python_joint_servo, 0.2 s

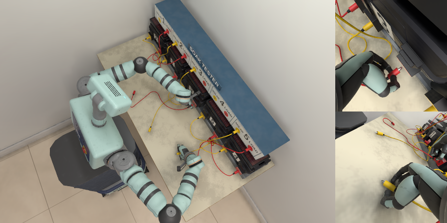R joints 103 104 -103 122 -59 55 107, 413 -281 3, -17 5 -98, 26 97 0, 12, tips 14 22 90, 14 57 91, 6 37 62. L joints 113 25 -79 74 -129 104 -41, 606 -76 49, 26 -56 -79, -2 -82 57, 1, tips 15 -29 90, 16 -48 91, 6 -38 53. Torso joints 111. Base. Camera 207 -456 1265, 20 32 -93, 87 -49 2
right.servo_j([1.800, 1.815, -1.793, 2.123, -1.035, 0.957, 1.861])
right.gripper.move(0.012)
right.move_thumb(0.014, 0.022, 0.090)
right.move_index(0.014, 0.057, 0.091)
right.move_middle(0.006, 0.037, 0.062)
left.servo_j([1.973, 0.432, -1.374, 1.288, -2.253, 1.818, -0.716])
left.gripper.move(0.001)
left.move_thumb(0.015, -0.029, 0.090)
left.move_index(0.016, -0.048, 0.091)
left.move_middle(0.006, -0.038, 0.053)
torso.move(0.111)
base.move(0.000, 0.000, 0.000)

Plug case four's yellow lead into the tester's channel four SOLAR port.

right.move_index(0.014, 0.057, 0.092)
right.move_middle(0.006, 0.037, 0.061)
left.servo_j([1.974, 0.429, -1.375, 1.268, -2.249, 1.814, -0.730])
left.gripper.move(0.000)
left.move_thumb(0.018, -0.051, 0.075)
left.move_index(0.020, -0.027, 0.074)
